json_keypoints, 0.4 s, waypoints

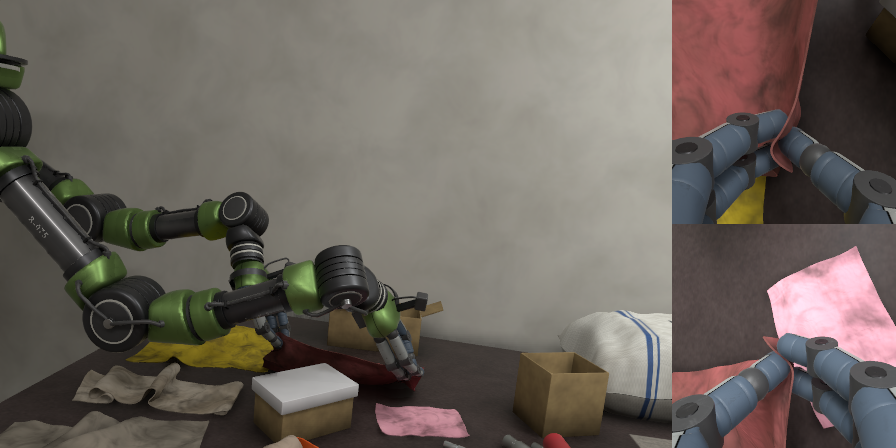R 698 -595 80, 51 -19 -84, -68 -69 -26, 0, tips 0 -5 146, 12 5 148, -12 7 148. L 544 -399 82, 38 -22 -90, -70 -70 -13, 0, tips 0 5 147, 12 -6 147, -12 -7 148. Camera 80 -1264 444, 55 83 -14, 84 -54 8
{"right": {"points": [636.2, -572.9, 180.8, 704.7, -588.6, 83.0, 691.1, -602.3, 77.8], "thumb": [0.0, -4.9, 146.5], "index": [11.5, 4.9, 148.1], "middle": [-11.5, 6.5, 147.6]}, "left": {"points": [498.1, -373.1, 190.1, 537.3, -405.9, 81.0, 551.3, -391.9, 83.7], "thumb": [0.0, 5.4, 146.8], "index": [11.5, -5.9, 147.2], "middle": [-11.5, -6.9, 148.1]}}

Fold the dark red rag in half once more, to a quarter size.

{"right": {"points": [662.7, -547.8, 168.7, 722.0, -565.9, 65.5, 708.1, -579.8, 61.9], "thumb": [0.0, 6.8, 141.1], "index": [11.5, -6.0, 143.3], "middle": [-11.5, -2.4, 143.9]}, "left": {"points": [501.6, -367.0, 174.7, 537.0, -401.6, 65.0, 551.4, -387.2, 66.9], "thumb": [0.0, -7.1, 141.2], "index": [11.5, 1.7, 143.7], "middle": [-11.5, 3.8, 143.8]}}
